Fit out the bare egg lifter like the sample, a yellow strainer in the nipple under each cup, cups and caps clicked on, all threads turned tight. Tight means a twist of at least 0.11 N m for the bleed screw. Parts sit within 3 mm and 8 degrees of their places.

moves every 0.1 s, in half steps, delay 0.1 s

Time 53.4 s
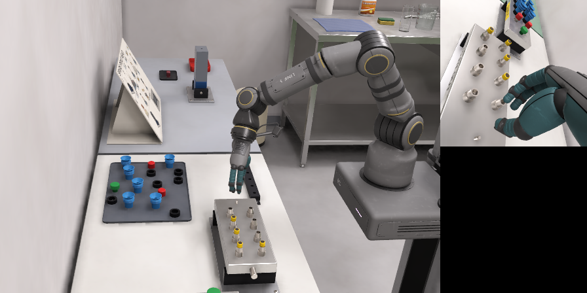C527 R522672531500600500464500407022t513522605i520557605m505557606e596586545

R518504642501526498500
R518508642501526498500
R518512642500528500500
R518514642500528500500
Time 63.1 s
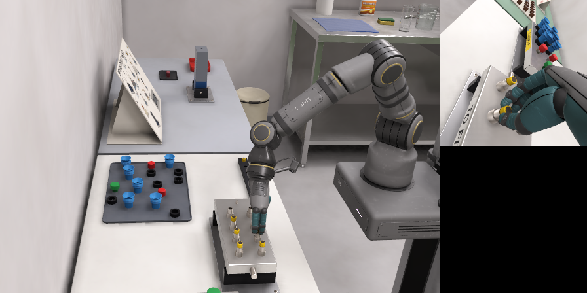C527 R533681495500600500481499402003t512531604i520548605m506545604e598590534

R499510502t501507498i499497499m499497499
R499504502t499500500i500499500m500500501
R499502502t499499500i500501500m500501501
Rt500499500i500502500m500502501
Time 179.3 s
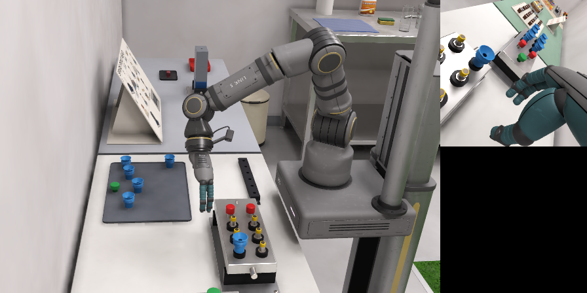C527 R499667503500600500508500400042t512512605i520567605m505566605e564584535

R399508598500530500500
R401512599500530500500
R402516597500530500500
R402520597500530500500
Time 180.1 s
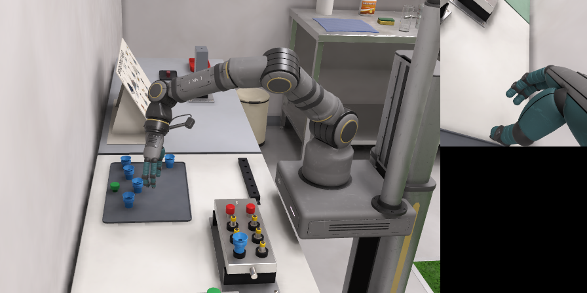C527 R466673535500600500474500403042t512512605i520567605m505566605e541598537

R414562586500530500500
R421572578499530502500
R439574560499526502500
R458566541499518502500
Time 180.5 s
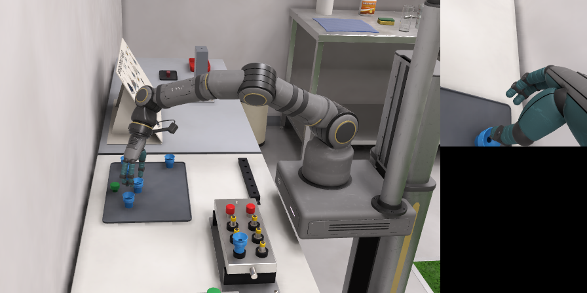C527 R452683548501600500458500409042t512512605i520567605m505566605e530609544

R478546522
hold
hold
R499500502500502500500
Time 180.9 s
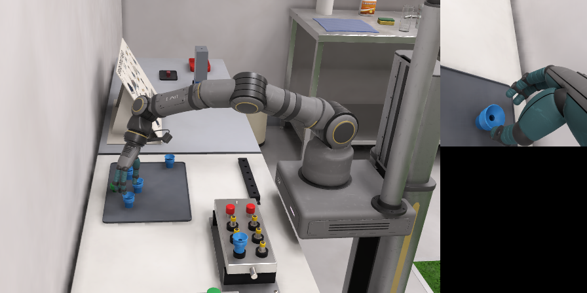C527 R448690552500600500453500412042t512512605i520567605m505566605e525616548

hold
hold
R500498500
R500506500
R500518500
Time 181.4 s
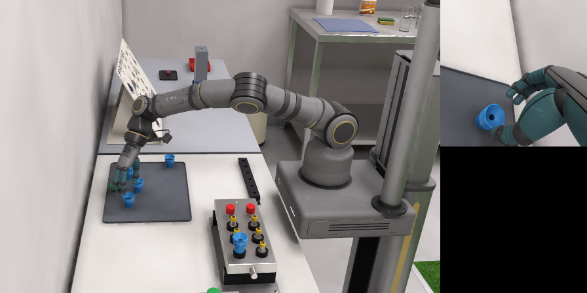C527 R448690552500600500452500412042t512512605i520567605m505566605e525616548

R500532500
R500536500
R500534500t500506500i500495500m500495500
R500526500
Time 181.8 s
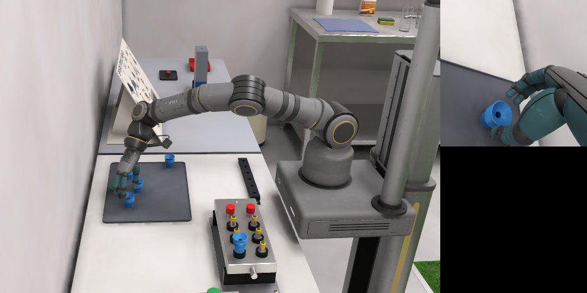C527 R448695552500600500452500412042t512512605i520567605m505566605e524618548

R500516500i500494500m500495500
Rt500505500i500494500m500495500
R499502502t500504500i500494500m500495500
Rt500504500i500494500m500495500
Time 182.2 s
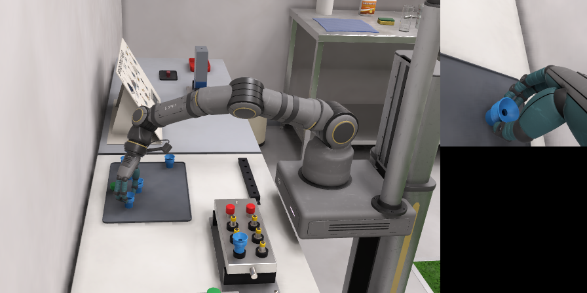C527 R448698552500600500452500412029t512518605i521560606m505560605e524620548

Rt500502499i499498499m500499499
Rt501508498i499497499m500498499
R500500500t502514497i499495498m500496498
Rt502515496i499493498m500494498
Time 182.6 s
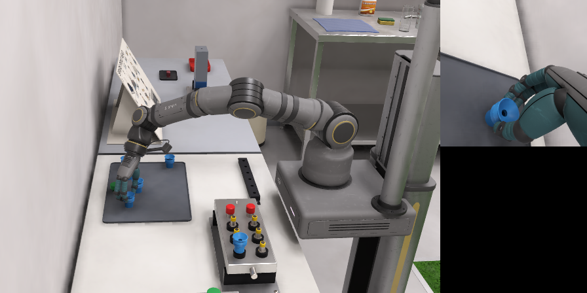C527 R448698552500600500452500412027t512519604i520559605m505559605e524620548

Rt501514497i499492498
hold
hold
R503500499
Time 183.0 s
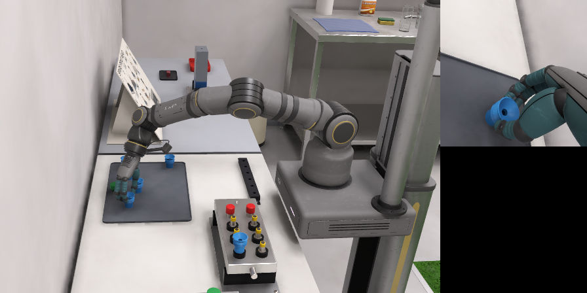C527 R448698552500600500452500412026t512520604i520559605m505558605e524620548

hold
hold
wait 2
R505474497500498500500
R513446492500494500500
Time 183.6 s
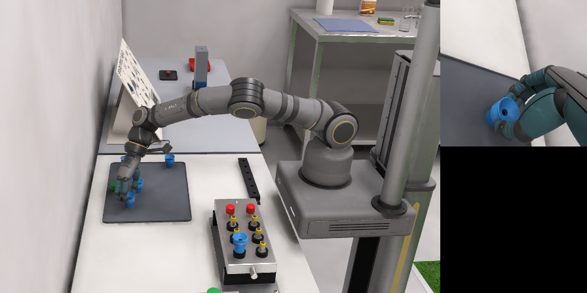C527 R449698552500600500453500412026t512520604i520559605m505558605e524620548

R531414474500486500500
R553398458500480500500
R573398441500474500500
R590406430500474500500
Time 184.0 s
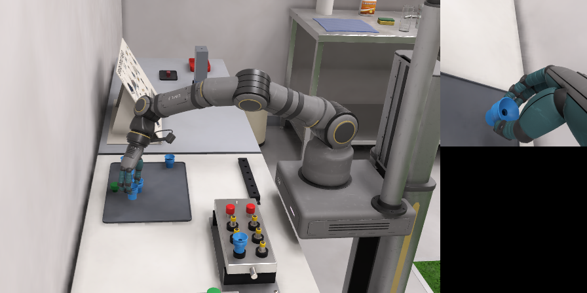C527 R452687549500600500458500409026t512520604i520559605m505558605e528612545

R601422421500472500500e582418455
R607434414501472498500
R612446412501472498500
R613454410499472497500
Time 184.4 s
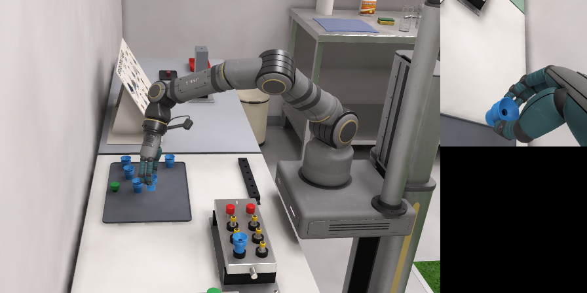C527 R468673536499600500472500404026t512520604i520559605m505558605e541598538

R615462409499472497500
R615470409499472497500
R618476407501472498500
R618482407500472500500
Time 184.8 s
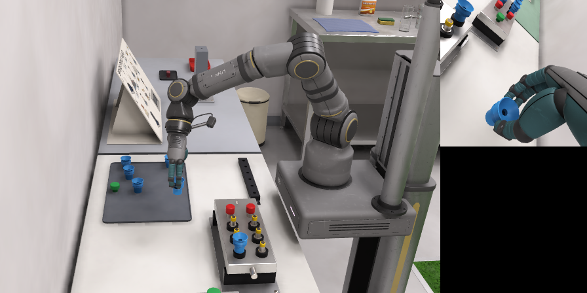C527 R486667521500600500487500401026t512520604i520559605m505558605e557587536

R620486406500472500500
R618492407499474497500
R618496407499474497500
R618502407501472498500
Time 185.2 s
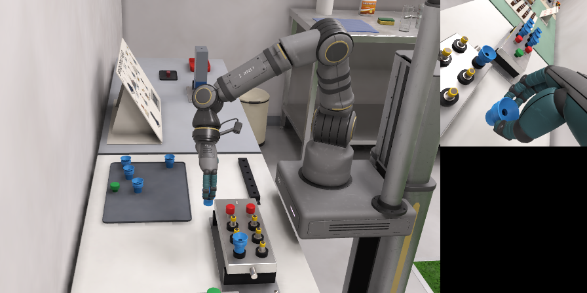C527 R506664506499600500502500400026t512520604i520559605m505558605e570580542

R618510407500472500500
R613516410500474500500
R598524424498478499500
R576526440498484499500
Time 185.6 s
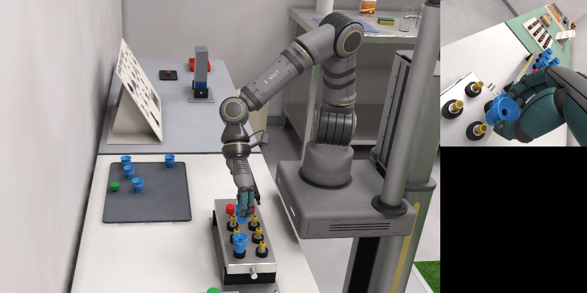C527 R525665490499600501518501402026t512520604i520559605m505558605e576577547

R547522465
hold
R505504497501498498500
hold
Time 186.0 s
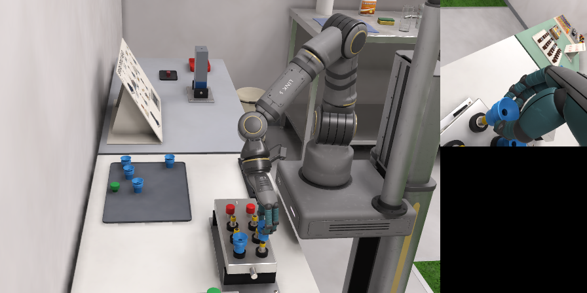C527 R535669482499600500525500403026t512520604i520559605m505558605e577578545

hold
hold
R497504501
R496508501
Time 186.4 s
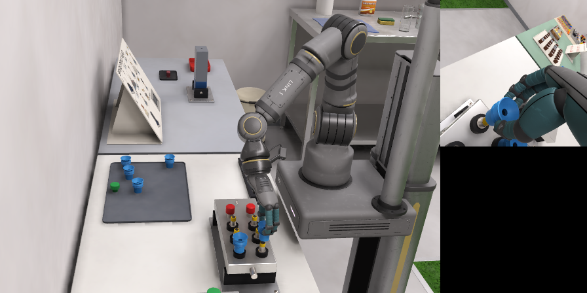C527 R535669482500600500525500403026t512520604i520559605m505558605e577578545

R496512501
R497514501
R499516502
R499518502
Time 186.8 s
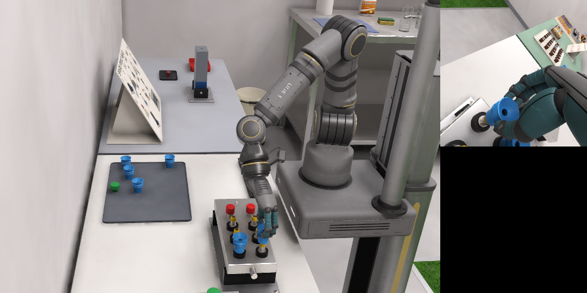C527 R535671482500600500525500403026t512520604i520559605m505558605e577578543

hold
hold
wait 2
R499508502
R499514502t501510498i499494499m500495499
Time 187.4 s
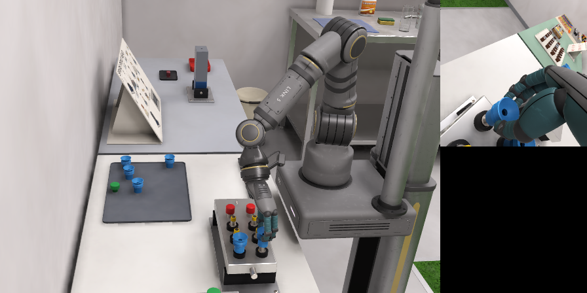C527 R535673482500600500525500403026t512520604i520559605m505558605e576579541

R497520501t500503500i500498500m500498500
R497520501t500499500i500501500m500501500e500506479
Rt500499500i500501500m500501500e503504484
R499504502t500499500i500502500m500502500
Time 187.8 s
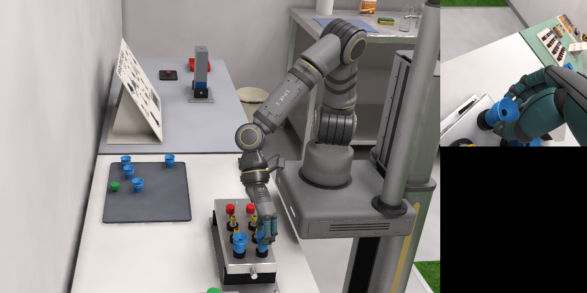C527 R535676482500600500525500403028t512518605i521559606m505559605e576580539

Rt500498500i500503500m500503500
R497492501t500496500i500505500m500505500
R493476508500502500500
R481458519499506502500t501499500i500501500m500501500
